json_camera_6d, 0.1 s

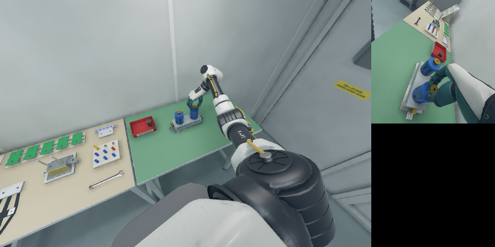R 61 -106 805, 0 64 77, -98 17 -14, 16, tips 16 32 124, 23 59 124, 6 66 125, -10 43 56, -22 42 51. Base. Head -34 50. Camera 701, 0 -64 -77
{"arm": {"position": [0.061, -0.106, 0.805], "rotation": [0.222, 0.749, -0.624, -0.975, 0.172, -0.140], "gripper": 0.016, "thumb": [0.016, 0.032, 0.124], "index": [0.023, 0.059, 0.124], "middle": [0.006, 0.066, 0.125], "ring": [-0.010, 0.043, 0.056], "little": [-0.022, 0.042, 0.051]}, "base": [0.000, 0.000, 0.000], "head": [-0.597, 0.874]}

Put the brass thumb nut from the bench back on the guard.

{"arm": {"position": [0.060, -0.108, 0.808], "rotation": [0.049, 0.766, -0.641, -0.999, 0.045, -0.023], "gripper": 0.001, "thumb": [0.014, 0.048, 0.119], "index": [0.022, 0.056, 0.123], "middle": [0.006, 0.053, 0.120], "ring": [-0.010, 0.043, 0.056], "little": [-0.021, 0.041, 0.051]}, "base": [0.000, 0.000, 0.000], "head": [-0.597, 0.874]}
